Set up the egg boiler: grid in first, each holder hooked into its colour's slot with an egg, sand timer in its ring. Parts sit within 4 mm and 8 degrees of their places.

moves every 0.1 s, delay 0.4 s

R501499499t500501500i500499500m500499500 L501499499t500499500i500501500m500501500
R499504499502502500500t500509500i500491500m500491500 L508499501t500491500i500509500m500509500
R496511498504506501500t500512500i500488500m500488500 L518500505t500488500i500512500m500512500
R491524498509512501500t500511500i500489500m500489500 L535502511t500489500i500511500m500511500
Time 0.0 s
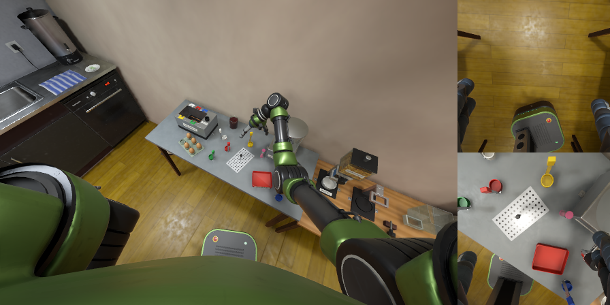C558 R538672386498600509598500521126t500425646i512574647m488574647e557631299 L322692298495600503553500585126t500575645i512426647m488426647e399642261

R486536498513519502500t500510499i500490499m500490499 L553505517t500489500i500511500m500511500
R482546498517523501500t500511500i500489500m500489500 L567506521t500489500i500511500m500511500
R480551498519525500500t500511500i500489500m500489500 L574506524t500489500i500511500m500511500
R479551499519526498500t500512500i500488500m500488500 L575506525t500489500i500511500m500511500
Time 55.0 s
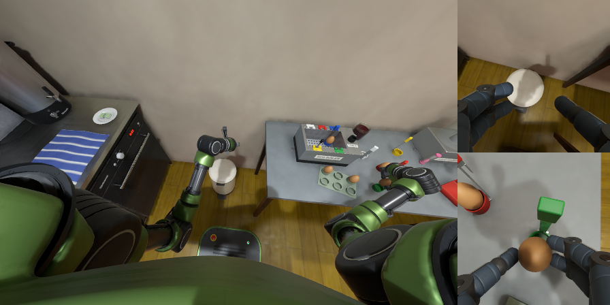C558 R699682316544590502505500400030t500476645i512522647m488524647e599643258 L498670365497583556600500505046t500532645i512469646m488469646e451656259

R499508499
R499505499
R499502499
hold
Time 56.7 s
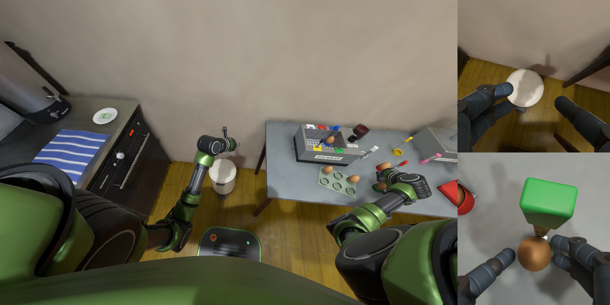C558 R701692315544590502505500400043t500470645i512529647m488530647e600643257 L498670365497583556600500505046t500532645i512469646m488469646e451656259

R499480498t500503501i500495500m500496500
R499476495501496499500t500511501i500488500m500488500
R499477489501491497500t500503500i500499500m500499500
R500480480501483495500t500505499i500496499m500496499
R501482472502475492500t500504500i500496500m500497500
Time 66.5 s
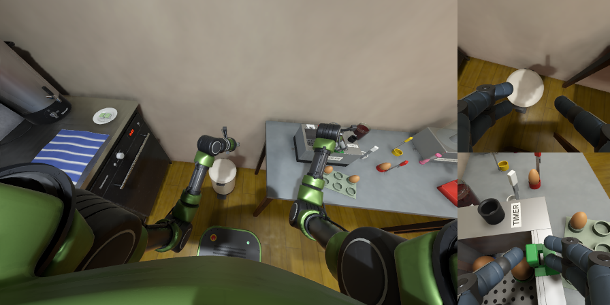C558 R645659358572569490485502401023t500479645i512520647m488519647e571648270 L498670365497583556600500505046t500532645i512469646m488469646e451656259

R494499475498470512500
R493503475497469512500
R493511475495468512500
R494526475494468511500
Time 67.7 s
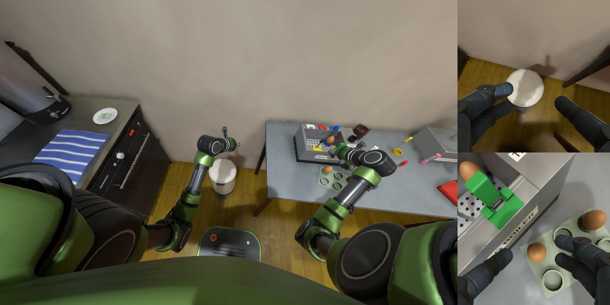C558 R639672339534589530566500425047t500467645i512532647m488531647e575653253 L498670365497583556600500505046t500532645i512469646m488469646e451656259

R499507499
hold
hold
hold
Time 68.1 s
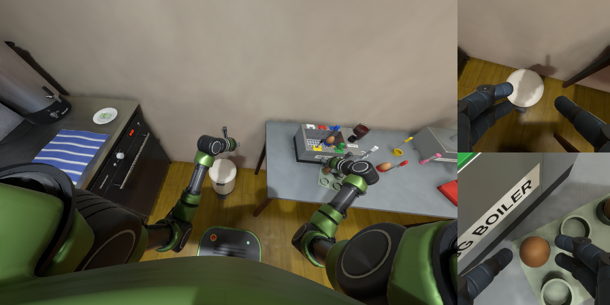C558 R639689339532590530568500427047t500467645i512532647m488531647e572654250 L498670365497583556600500505046t500532645i512469646m488469646e451656259

R500499500
R501498500t500504500i500496500m500496500
Ri500495500m500495500
Rt500505500i500495500m500495500
Rt500505500i500495500m500495500
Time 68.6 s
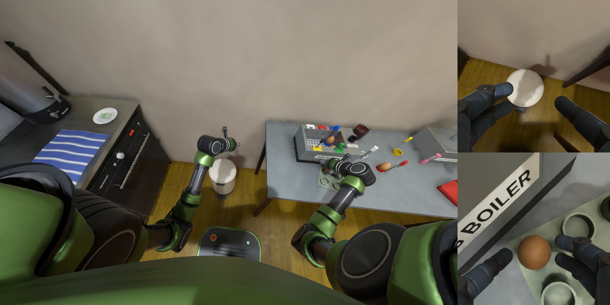C558 R639691339532590530568500427047t500467645i512532647m488531647e572654250 L498670365497583556600500505046t500532645i512469646m488469646e451656259

Rt500505500i500495500m500495500
Rt500504500i500495500m500495500
Rt500499500i500495500m500499500
Rt500499500i500495500
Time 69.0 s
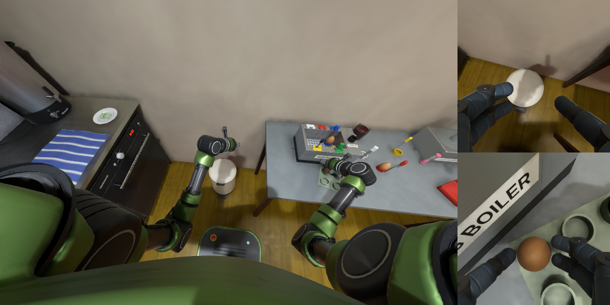C558 R639691339532590530568500427038t500472645i512527647m488527647e572654250 L498670365497583556600500505046t500532645i512469646m488469646e451656259

Rt500503499i500498499m500497499
Rt500509498i500497499m500494499
R499498499t500510497m500494498
R499490499t500509498i500496499
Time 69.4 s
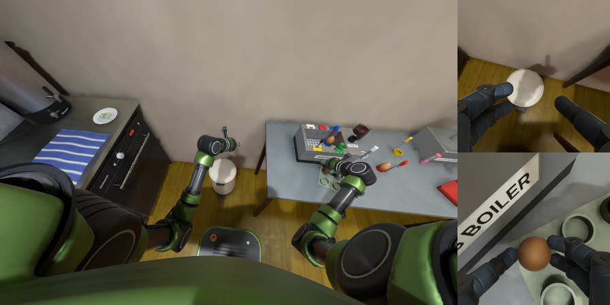C558 R639691339532590530568500427033t500473646i512523647m488524647e572654250 L498670365497583556600500505046t500532645i512469646m488469646e451656259

R499479499i500494498m500493498
R499462500
R499447500m500492498
R499433500t500509498i500493498m500491498
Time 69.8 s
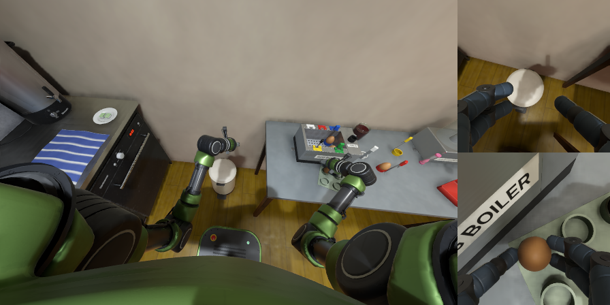C558 R639691339532590530568500427031t500475645i512523647m488524647e572654250 L498670365497583556600500505046t500532645i512469646m488469646e451656259

R498426501t500510497
R493428508500498500500i500492498m500491498
R485436518500495500500
R474450533500490500500m500490497
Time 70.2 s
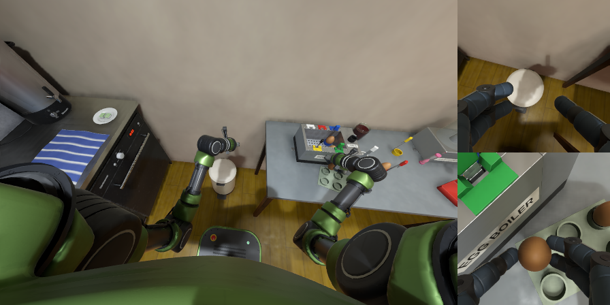C558 R639677339532590530568500427030t500475645i512522646m488524647e574654251 L498670365497583556600500505046t500532645i512469646m488469646e451656259

R465461546500486500500
R458471555500484500500
R455478559500483500500
R453485561500482501500
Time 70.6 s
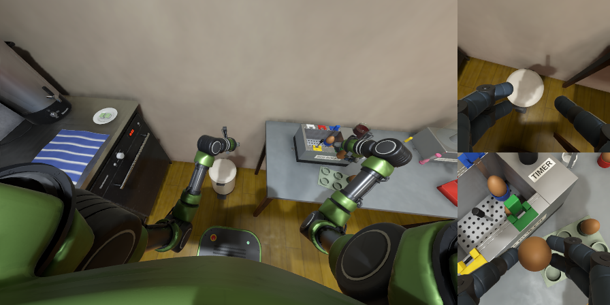C558 R636653343531590532571500430030t500476645i512522646m488524647e580650259 L498670365497583556600500505046t500532645i512469646m488469646e451656259

R453490561500482501500
R456495557500483500500
R462499550501485500500
R470501538501489500500
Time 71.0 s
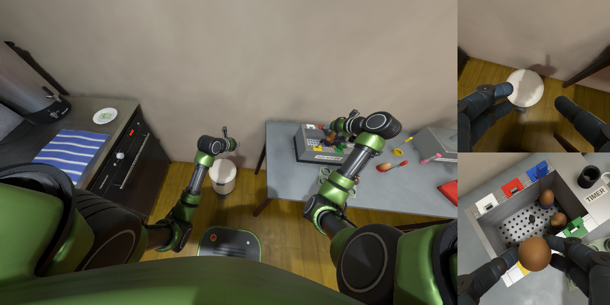C558 R622643363525590536583500445030t500476645i512522646m488524647e584644273 L498670365497583556600500505046t500532645i512469646m488469646e451656259

R479501527501492500500
R488500514
R495499505
hold
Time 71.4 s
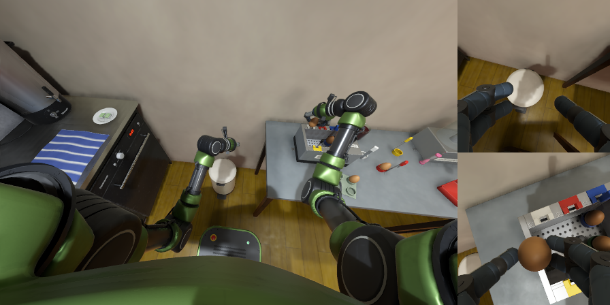C559 R607642383516590540593500462030t500476645i512522646m488524647e582637286 L498670365497583556600500505046t500532645i512469646m488469646e451656259

hold
hold
B500499500
B499495500
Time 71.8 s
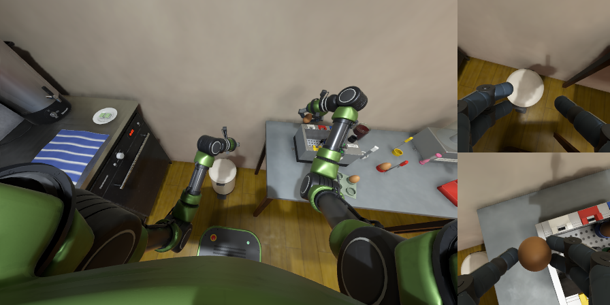C558 R603642389514590541594500467030t500476645i512522646m488524647e581634291 L498670365497583556600500505046t500532645i512469646m488469646e451656259

B499489500
B498482500
B498476500
B497471500
B496466500
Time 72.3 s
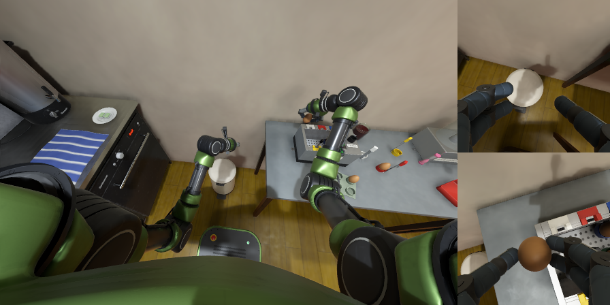C559 R604642389515590541594500467030t500476645i512522646m488524647e582634290 L499670365498583556600500505046t500532645i512469646m488469646e452656259

B496461501
B496456501
B495452500
B494448500
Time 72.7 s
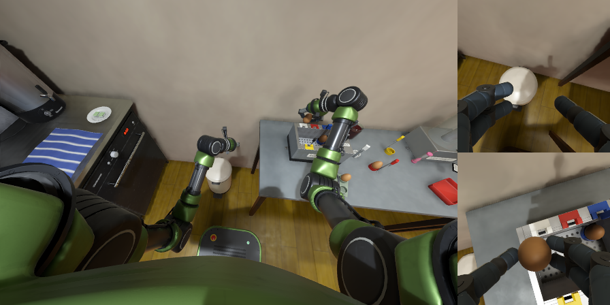C559 R603642389515590541594500467030t500476645i512522646m488524647e580634291 L499670365497583556600500505046t500532645i512469646m488469646e450656259

B494444500
B494440500
B494438500
B493436501
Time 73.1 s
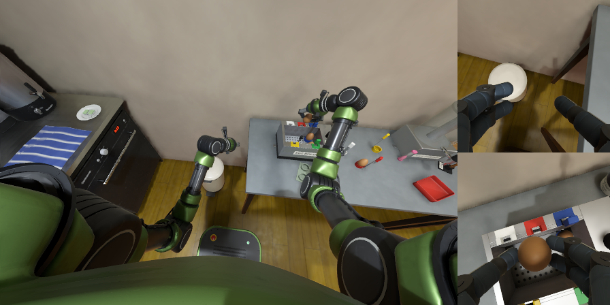C559 R603642389515590541594500467030t500476645i512522646m488524647e579634291 L499670365497583556600500505046t500532645i512469646m488469646e449656259

B493434501
B493432500
B493431500
B492431500
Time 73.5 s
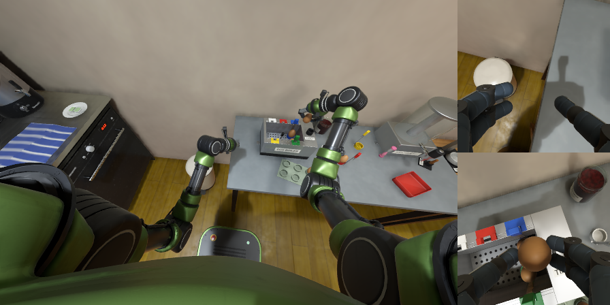C558 R603642389514590541594500467030t500476645i512522646m488524647e578634291 L498670365497583556600500505046t500532645i512469646m488469646e448656260

B492431500
B493432500
B494433501
B493435501
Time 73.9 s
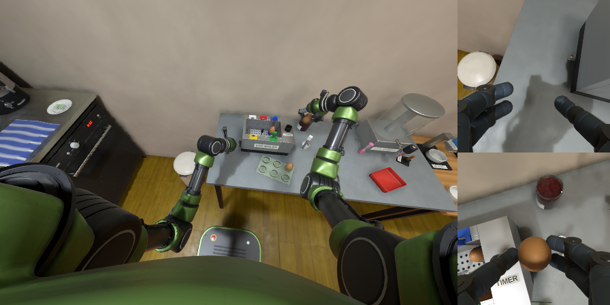C558 R603642389514590541594500467030t500476645i512522646m488524647e578634291 L498670365497583556600500505046t500532645i512469646m488469646e448656260

B493437501
B494440500
B494443500
B494447500
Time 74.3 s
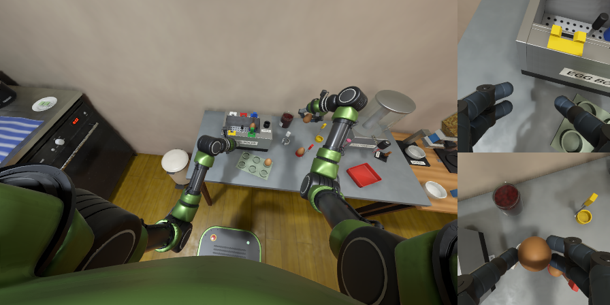C558 R603642389514590541594500467030t500476645i512522646m488524647e578634292 L498670365497583556600500505046t500532645i512469646m488469646e447656260

B495451500
B496455500
B496460500
B496465501
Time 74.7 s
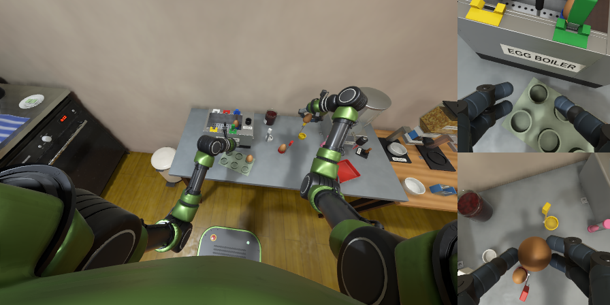C558 R603642389514590541594500467030t500476645i512522646m488524647e578634291 L498670365497583556600500505046t500532645i512469646m488469646e448656260

B497470500
B497475500
B498481500
B499487500
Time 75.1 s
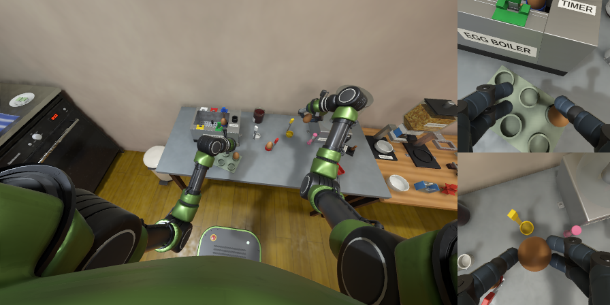C558 R603642389514590541594500467030t500476645i512522646m488524647e579634291 L498670365497583556600500505046t500532645i512469646m488469646e449656259

B499493500
hold
hold
hold
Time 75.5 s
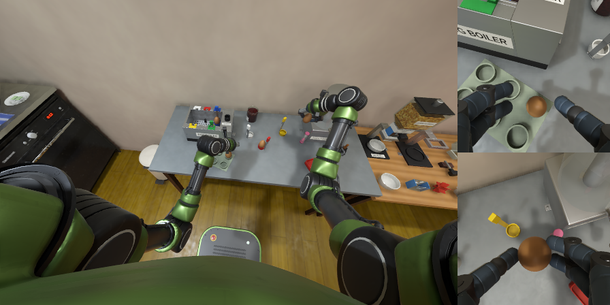C558 R603642389514590542595500467030t500476645i512522646m488524647e580634291 L498670365497583556600500505046t500532645i512469646m488469646e450656259

hold
hold
hold
hold
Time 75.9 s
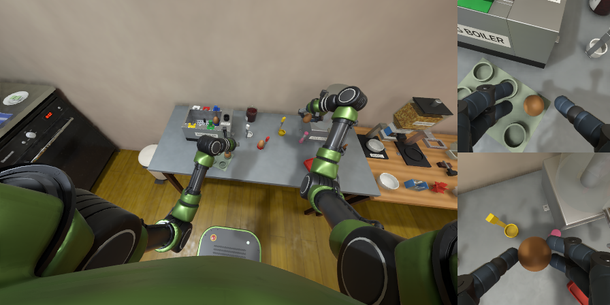C558 R603642389514590541595500467030t500476645i512522646m488524647e581634291 L498670365497583556600500505046t500532645i512469646m488469646e451656259

hold
R497506502500499500500 L500511499
R495514505500497500500 L501524498
R492527511500495500500 L502539498
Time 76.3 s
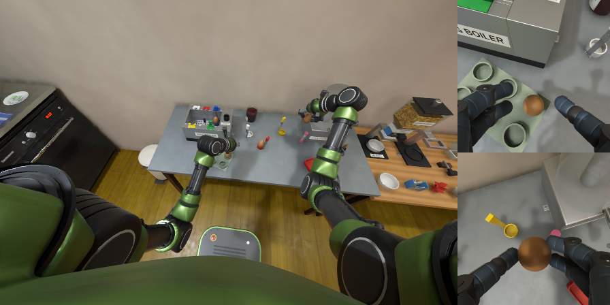C558 R603642389514590541594500467030t500476645i512522646m488524647e581634291 L498670365497583556600500505046t500532645i512469646m488469646e451656259

R489538515500493500500 L502547498
R486550520500492500500 L502544498
R484556523501491500500 L501535498
R485555522501491500500 L500520498
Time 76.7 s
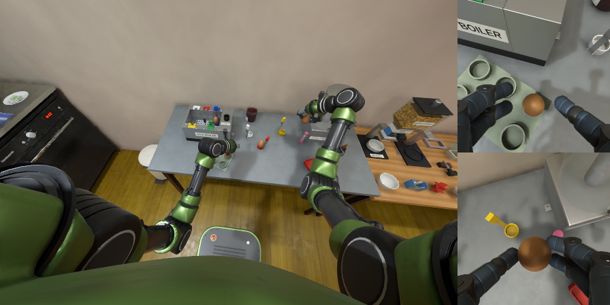C558 R602646390513590542595500469030t500476645i512522646m488524647e581634291 L499675365497583556600500505046t500532645i512469646m488469646e451656258

R486549520501491500500
R490537515500493500500
R492526510500495500500
R495513505
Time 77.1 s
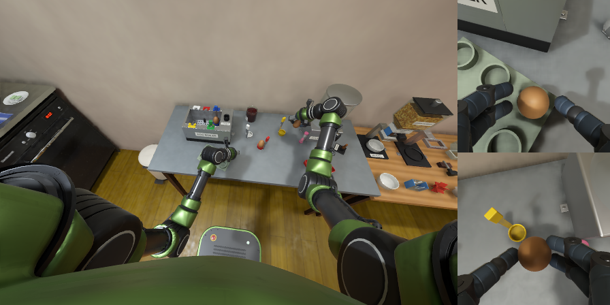C558 R598664398509590543598500479030t500476645i512522646m488524647e579634292 L500690365497583556600500505046t500532645i512469646m488469646e449657254

R497505501
hold
hold
hold
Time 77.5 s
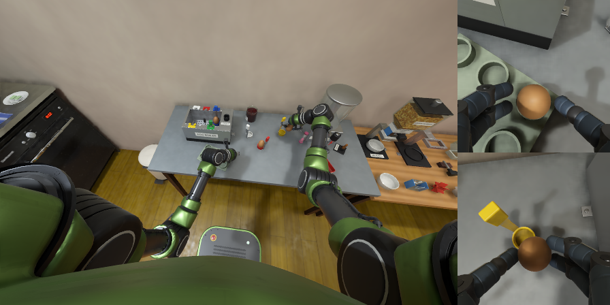C559 R594677403505590543599500487030t500476645i512522646m488524647e579631295 L500691364497583556600500505046t500532645i512469646m488469646e449657253

Lt500497500i500504500m500504500
Lt500496500m500505500
Lt500496500i500505500
Lt500496500i500504500m500505500
Lt500496500i500504500m500505500
Lt500496500i500504500
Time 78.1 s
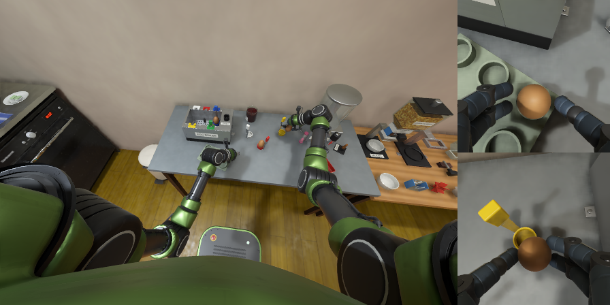C558 R594678403505590543599500487030t500476645i512522646m488524647e579631296 L500691364497583556600500505045t500532645i512469646m488469646e449657254

Lt500499500i500504500m500501500
Lt500501500i500504500m500499500
Li500504500
Lt500497500i500501500m500503500
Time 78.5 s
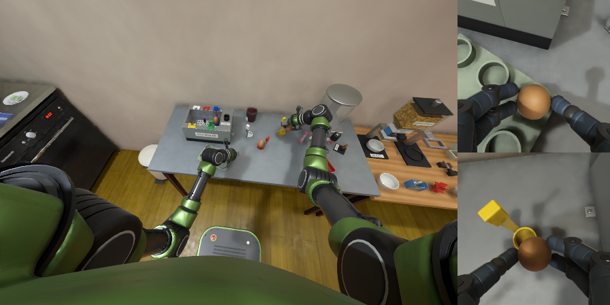C558 R594678403505590543599500487030t500476645i512522646m488524647e579631296 L500691364497583556600500505035t500527645i512475646m488475646e449657254

Lt500492498i500503499m500506499
Li500502499
R499500500 L499498499t500494499m500504499
R496504504 L499491499i500504499m500505499
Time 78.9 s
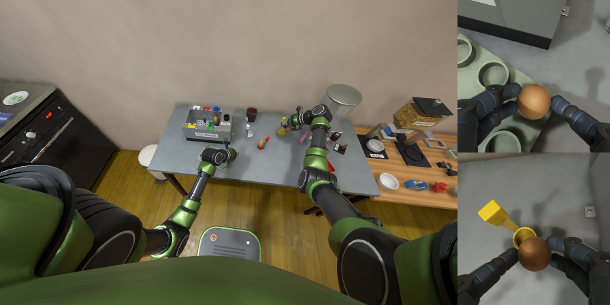C558 R594678403505590543599500487030t500476645i512522646m488524647e579631296 L500691364497583556600500505034t500528645i512478647m488475647e449657254

R492510509501500499500 L500480500t500494498i500505498m500506498
R489515513 L502468503500501500500t500493498
R489518514 L506459508500503500500t500492498i500506498m500507498
R492519510 L513455519500506500500t500491498i500507499m500508498
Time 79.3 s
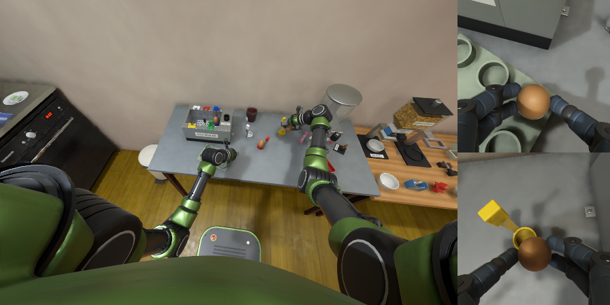C558 R594678404505590543599500487030t500476645i512522646m488524647e579631296 L500691364497583556600500505031t500525645i512477646m488476647e449657254

R495520505 L522454530500510500500t500490498m500509498
R498517501 L530453540500513500500t500490497i500508498
R500513499 L535453546500515500500m500510497
R500508499 L538458552500517500500i500509497
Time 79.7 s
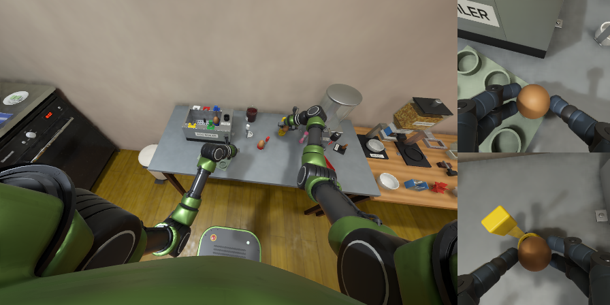C558 R591683408506590544599500487030t500476645i512522646m488524647e578628299 L500682366498583556600500504031t500525645i512478646m488476647e451656257

R500505498 L540466556500518500500
L542479559500519500500
R499500498 L543491558500519499500
L538508551500517499500
